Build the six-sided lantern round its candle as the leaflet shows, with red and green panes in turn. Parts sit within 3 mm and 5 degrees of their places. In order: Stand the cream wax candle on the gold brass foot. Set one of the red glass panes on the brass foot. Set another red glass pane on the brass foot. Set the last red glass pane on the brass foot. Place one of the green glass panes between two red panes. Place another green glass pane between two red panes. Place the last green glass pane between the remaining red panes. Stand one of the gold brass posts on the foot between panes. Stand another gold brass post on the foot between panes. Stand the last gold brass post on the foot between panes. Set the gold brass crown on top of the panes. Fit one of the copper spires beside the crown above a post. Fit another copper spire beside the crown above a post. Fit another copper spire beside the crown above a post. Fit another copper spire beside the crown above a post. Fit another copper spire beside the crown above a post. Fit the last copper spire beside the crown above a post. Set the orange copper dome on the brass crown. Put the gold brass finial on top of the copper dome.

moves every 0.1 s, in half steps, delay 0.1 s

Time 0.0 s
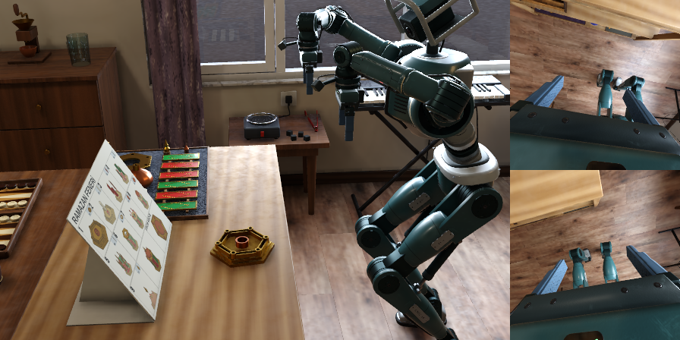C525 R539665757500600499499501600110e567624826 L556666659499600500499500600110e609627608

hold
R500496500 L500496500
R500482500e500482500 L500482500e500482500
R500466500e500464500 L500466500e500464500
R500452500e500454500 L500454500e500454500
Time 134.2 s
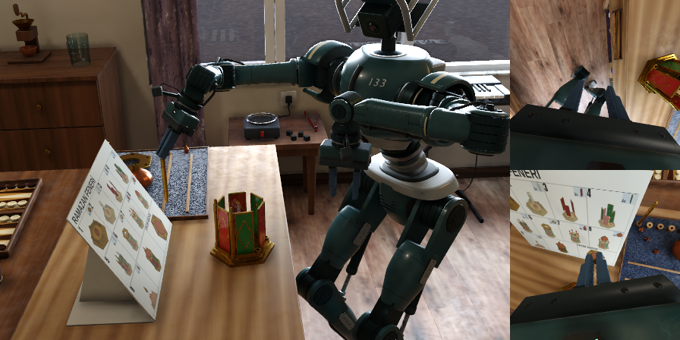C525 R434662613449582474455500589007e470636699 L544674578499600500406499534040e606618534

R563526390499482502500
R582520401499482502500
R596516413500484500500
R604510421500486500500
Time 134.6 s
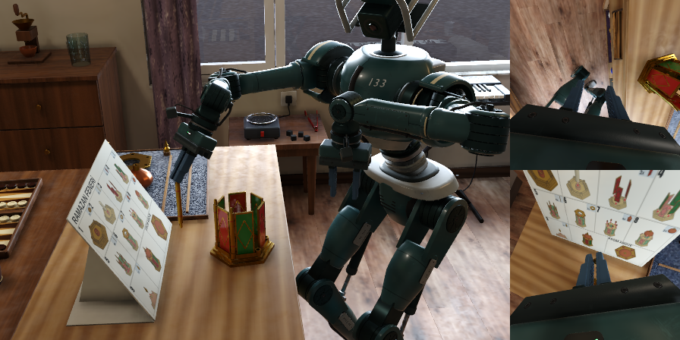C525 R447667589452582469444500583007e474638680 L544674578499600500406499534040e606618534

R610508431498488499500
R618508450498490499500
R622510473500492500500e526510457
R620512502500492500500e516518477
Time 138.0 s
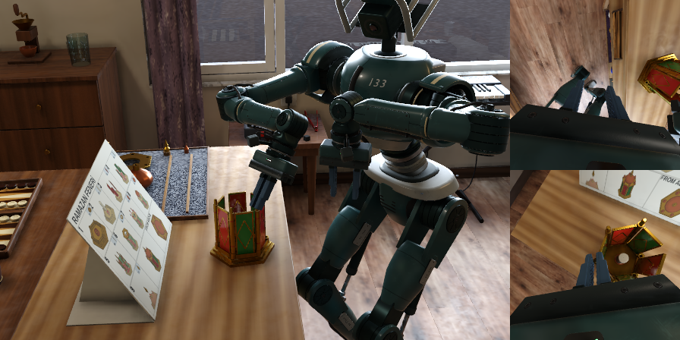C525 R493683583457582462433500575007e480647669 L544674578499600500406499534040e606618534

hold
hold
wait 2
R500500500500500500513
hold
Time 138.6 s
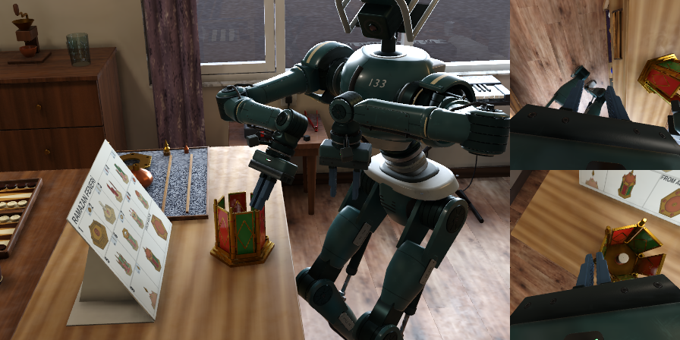C525 R492683583457582462433500575007e480646669 L544674578499600500406499534040e606618534

hold
hold
R500498500
R500480500
R499462502
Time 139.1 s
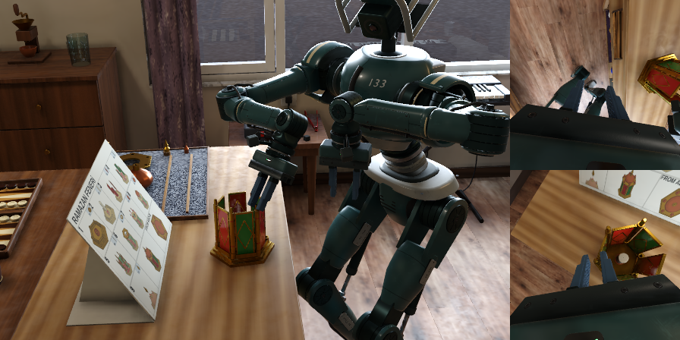C525 R492682583457582462433500575020e479646669 L544674578499600500406499534040e606618534

R491458508
R477464520500504500504
R450472545500508500500
R424480568500510500500
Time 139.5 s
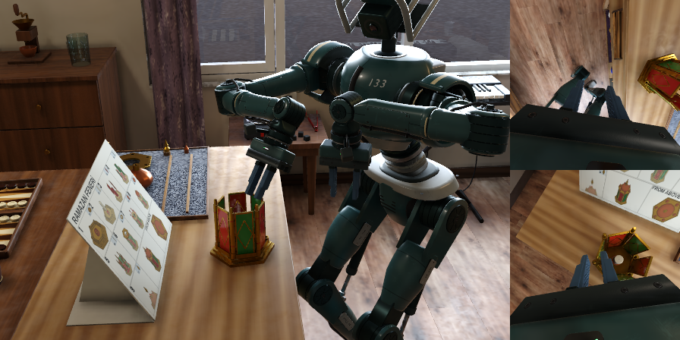C525 R490675585457582462434500575024e478642671 L544674578499600500406499534040e606618534

R407490580500514500500
R404496585500516500500e472504598
R401498588500516500500e481510596
R401500588500518500500
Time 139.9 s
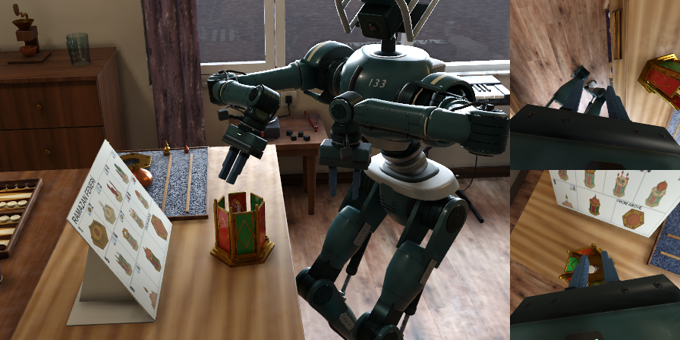C525 R472672602454582466442500581024e472641689 L544674578499600500406499534040e606618534

R401500588500518500500
R401500588503520500500
R401498588502520501500
R402498586500520500500
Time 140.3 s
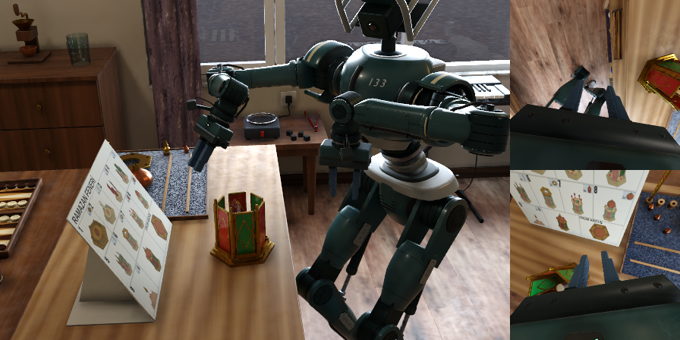C525 R448671624449582474455500589024e471641713 L544674578499600500406499534040e606618534

R403500589500522500500
R403500589500522500500
R401500588500520500500
R401500588500520500500
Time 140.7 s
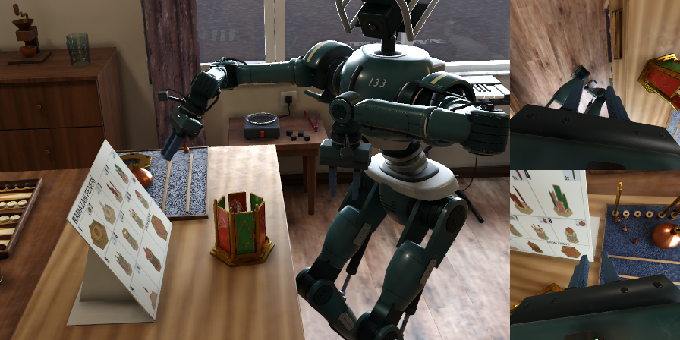C525 R430671641446582481467500594024e472641724 L544674578499600500406499534040e606618534

R401498588502520501500
R401498588500520503500
R403498589499518502500
R404500587500518500500
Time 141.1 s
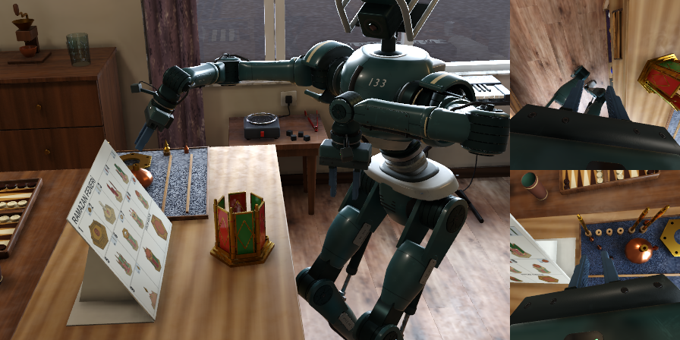C525 R409671660444582489482500598024e474640731 L544674578499600500406499534040e606618534

R402502586502516501500
R406506582500514503500
R422512571499512502500
R440520555500508500500
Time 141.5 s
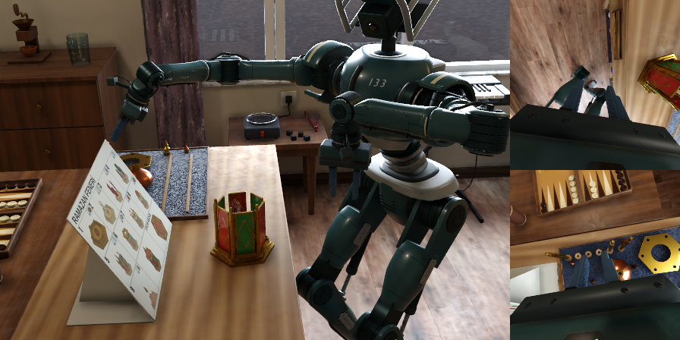C525 R388672679443582496493500600024e474640731 L544674578499600500406499534040e606618534

R465528529502504501500
R487530507
R498520499
hold
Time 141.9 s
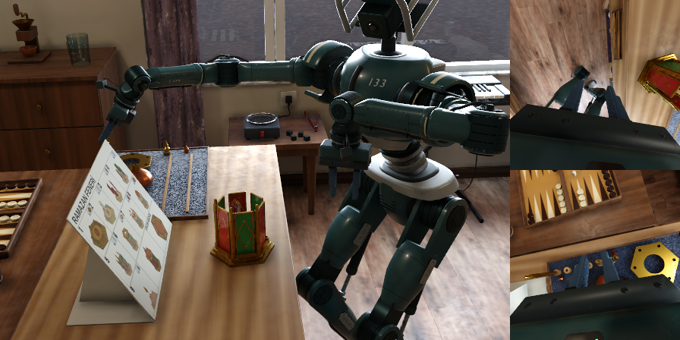C525 R380677687443582499497500600024e474641729 L544674578499600500406499534040e606618534

hold
hold
hold
R501514498
R500526497500500500492
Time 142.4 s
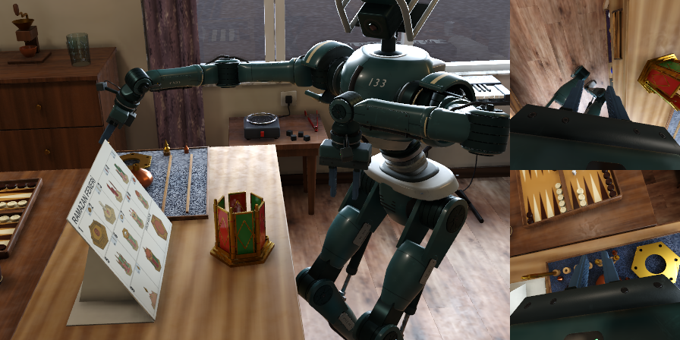C525 R380678687443582499497500600024e474642729 L544674578499600500406499534040e606618534

R498532499
R500528500
R500518500
hold
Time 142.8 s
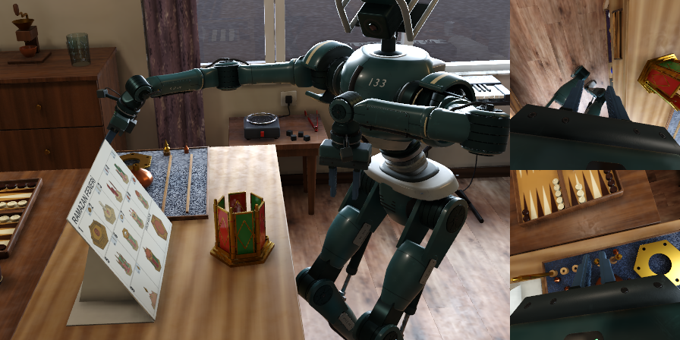C525 R380684687443582499497500600016e474644729 L544674578499600500406499534040e606618534

hold
R501498498500500500484
hold
R500500500
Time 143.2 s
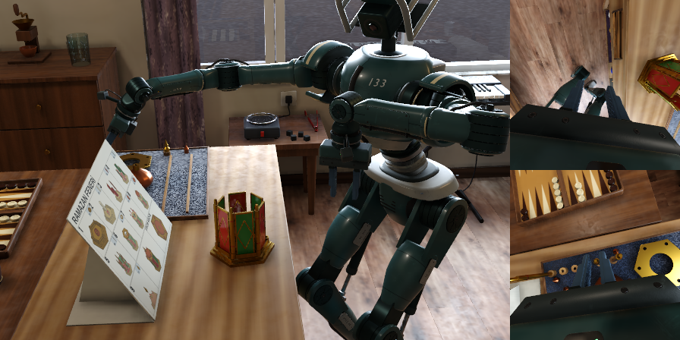C525 R380685687443582499497500600016e474644729 L544674578499600500406499534040e606618534

hold
hold
hold
R500480500
R501460498
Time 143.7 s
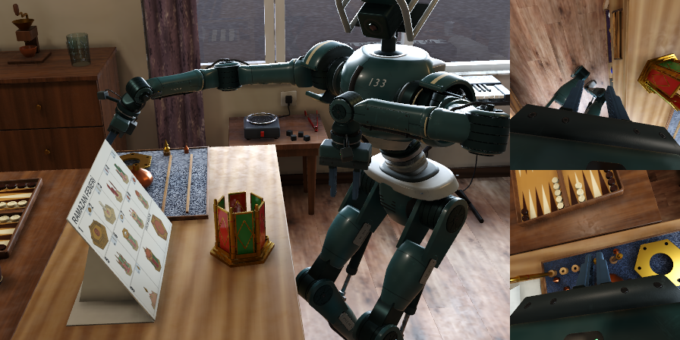C525 R380685687443582499497500600007e474644729 L544674578499600500406499534040e606618534

R508448493500498500500
R519446485500496500500
R543438465500488500500
R567434443500482500500
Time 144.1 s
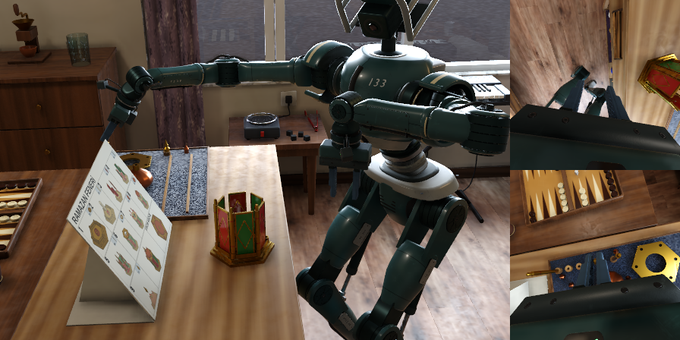C525 R382675685443582498496500600007e474641730 L544674578499600500406499534040e606618534

R584438428498476499500
R590448423498472499500
R595458420501468498500
R598468417501464498500
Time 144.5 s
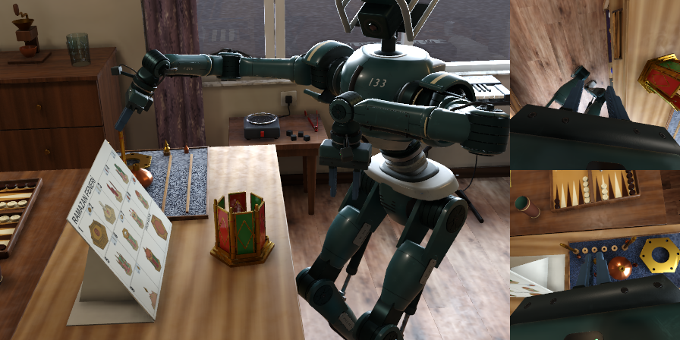C525 R398662671444582488479500598007e475637733 L544674578499600500406499534040e606618534

R602476415498462499500
R602486415498460499500
R603494413501460498500
R604502411501458498500
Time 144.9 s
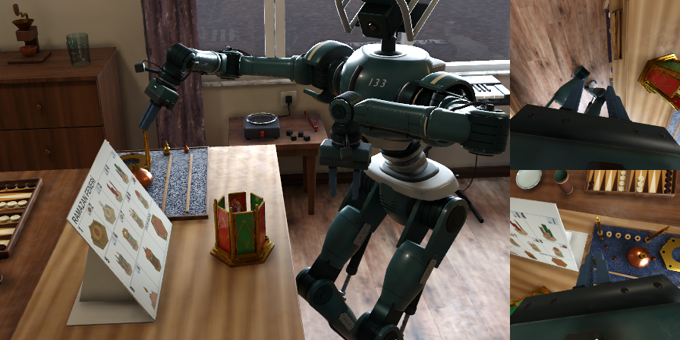C525 R419656653449582473454500589007e475636733 L544674578499600500406499534040e606618534

R605510414500460497500
R604518416498460499500
R602526417498464499500
R600536421501468498500
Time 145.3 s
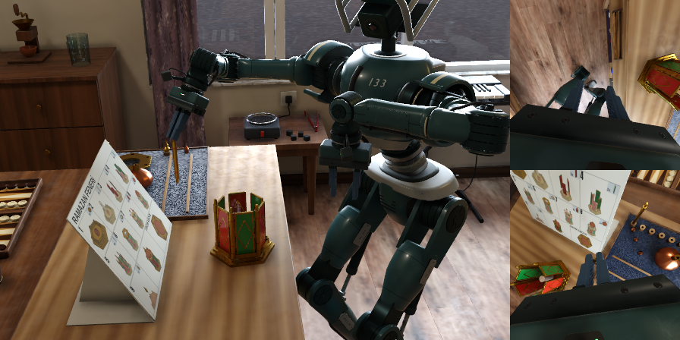C525 R441658634459582460430500571007e473638727 L544674578499600500406499534040e606618534

R595548424500472500500
R589554428500474500500
R574554441498480499500
R556550455498488499500e498518463
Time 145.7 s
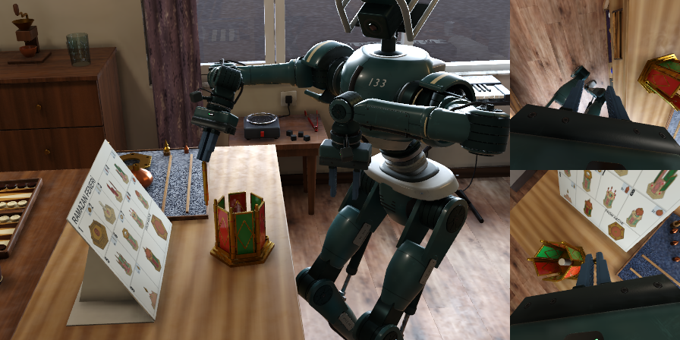C525 R462668617469582453416499554007e471642715 L544674578499600500406499534040e606618534

R535542469500494500500
R520530480
R510518490
hold
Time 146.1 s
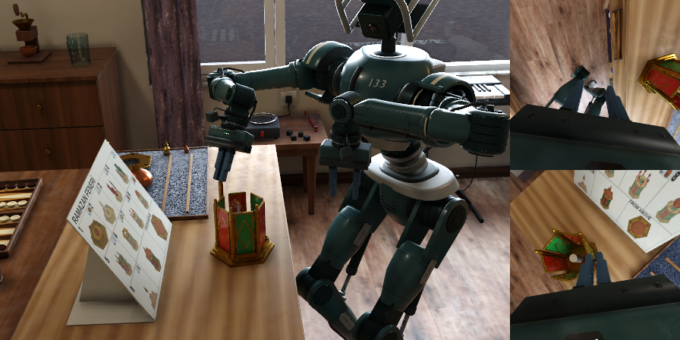C525 R470677610472582451413500549007e471646709 L544674578499600500406499534040e606618534

hold
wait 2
R501500498
R504500495
R505500494
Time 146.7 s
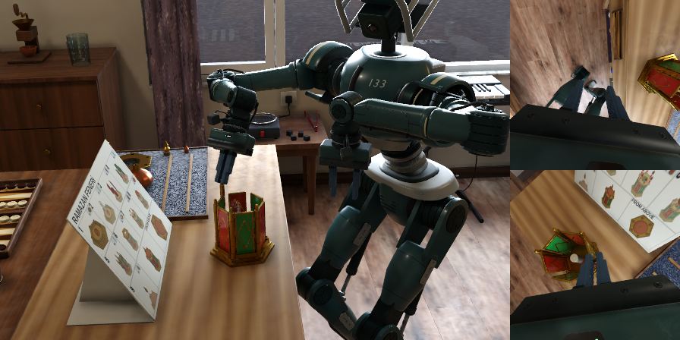C525 R471678609472582451413500549007e471646708 L544674578499600500406499534040e606618534

R506500492
R506500492
R506502492
R505504494
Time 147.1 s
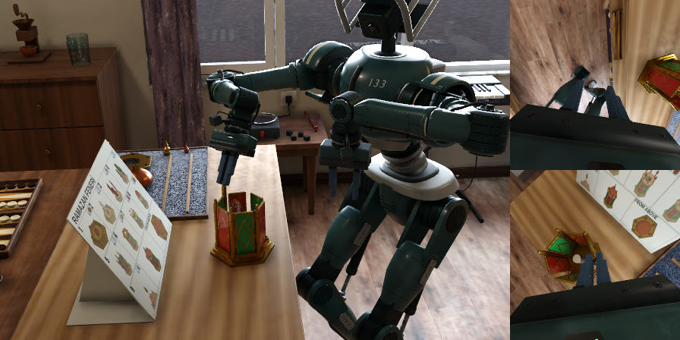C525 R472678607472582451413500549007e471646706 L544674578499600500406499534040e606618534

R502506497
R501508498
R500510500
R500510500
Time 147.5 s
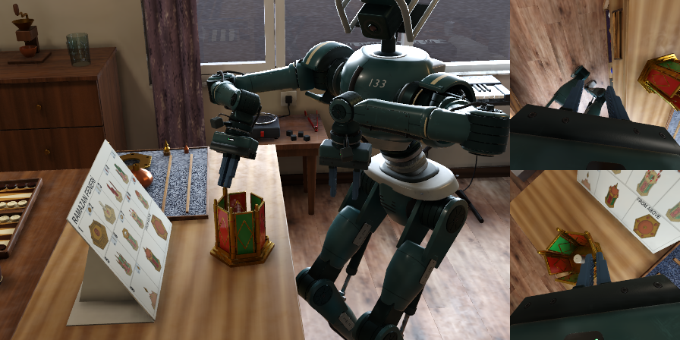C525 R473679606472582451413500549007e471647705 L544674578499600500406499534040e606618534

R502510501
R502510501
R500510500
R500508500
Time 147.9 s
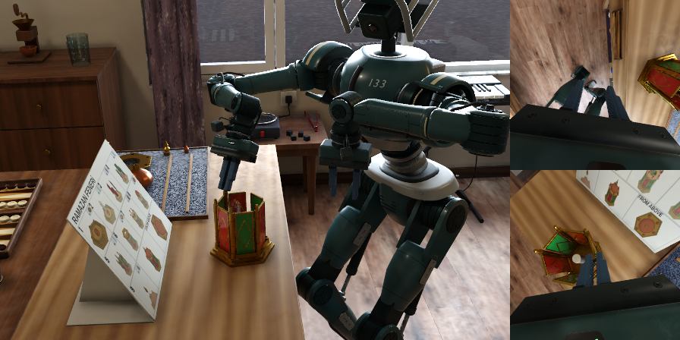C525 R473682606472582451413499549007e471648706 L544674578499600500406499534040e606618534

R500508500
R500508500
hold
hold
R500500500
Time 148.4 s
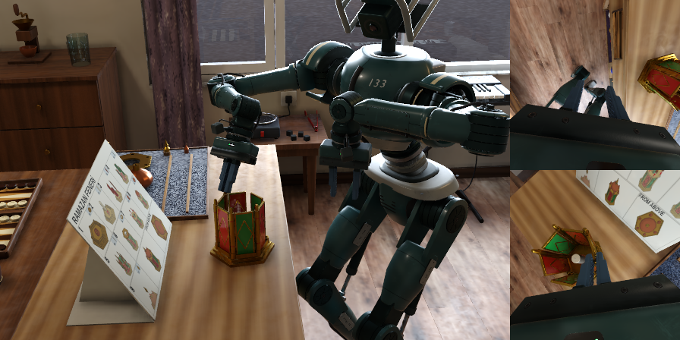C525 R473683606472582450413500549007e471649706 L544674578499600500406499534040e606618534

hold
hold
hold
R500500500500500500513
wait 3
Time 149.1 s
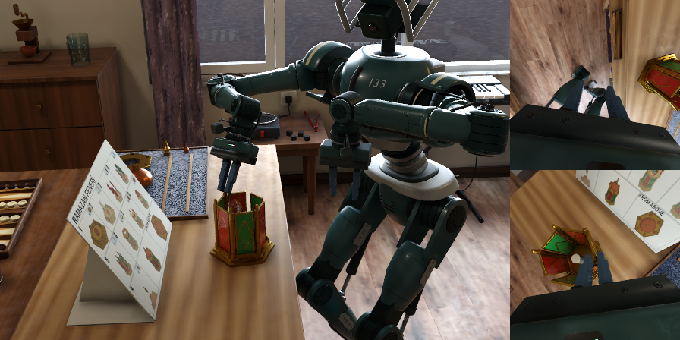C525 R473683606472582450413500549016e471648706 L544674578499600500406499534040e606618534

R500494500
R500480500
R498464503
R491456508500502500500
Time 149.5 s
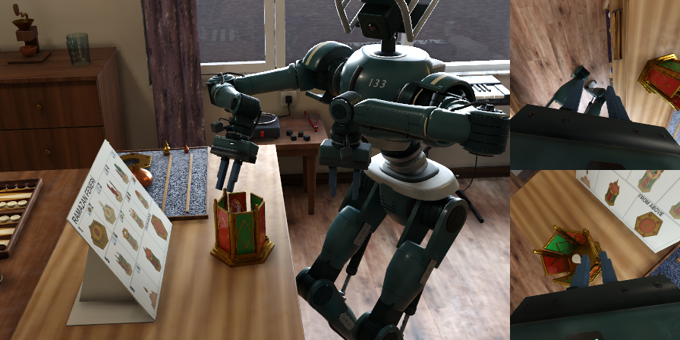C525 R473681606472582451413500549020e471648706 L544674578499600500406499534040e606618534

R474456523500506500504
R449456546500512500500
R428460566500518500500
R414468578500524500500
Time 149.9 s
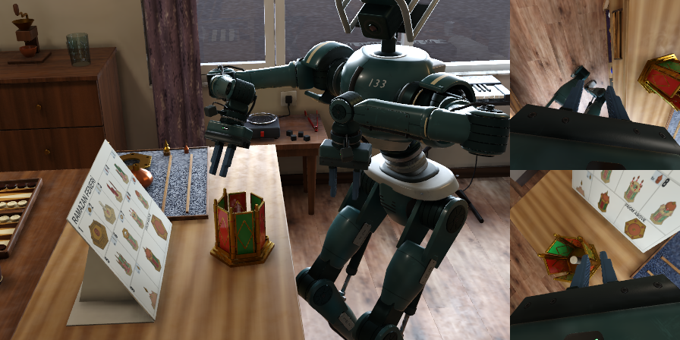C525 R467671612469582452415500553020e470643710 L544674578499600500406499534040e606618534

R408478583500526500500
R408484586500528500500
R408488586500530500500
R407492587500532500500
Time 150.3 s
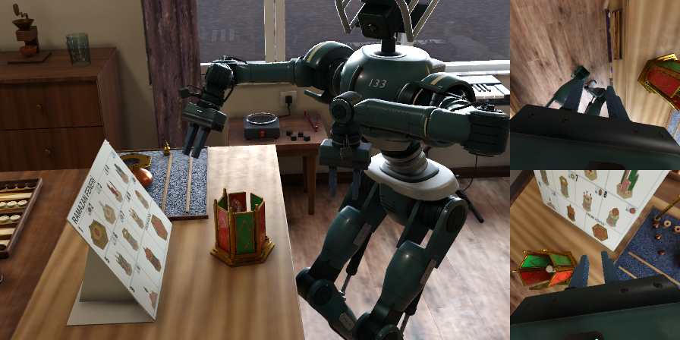C525 R448666630461582458427500568024e473640725 L544674578499600500406499534040e606618534

R407496587500534500500
R407498587502534501500
R407498587502534501500
R407500587500534500500
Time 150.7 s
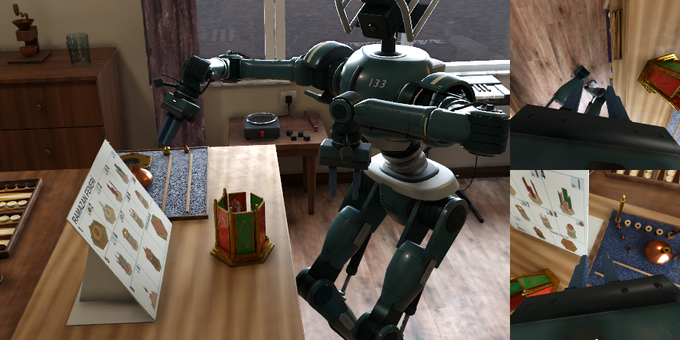C525 R428665649452582469445500584024e476640735 L544674578499600500406499534040e606618534

R408502588500534500500
R408504588502534501500
R408506588502532501500
R410508587500530503500
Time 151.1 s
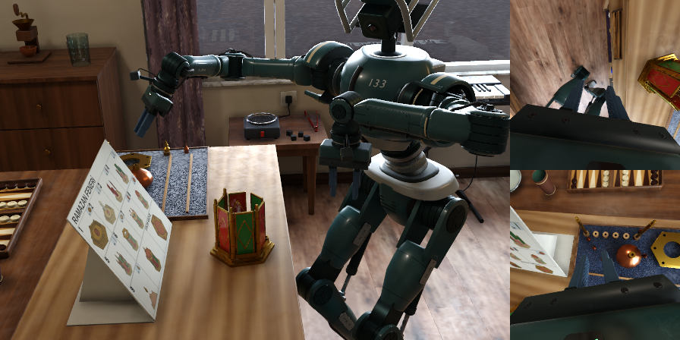C525 R408665668446582482468500595024e478639739 L544674578499600500406499534040e606618534

R411514585499528502500
R412522584500524500500
R420530577502522501500
R435536561500516503500
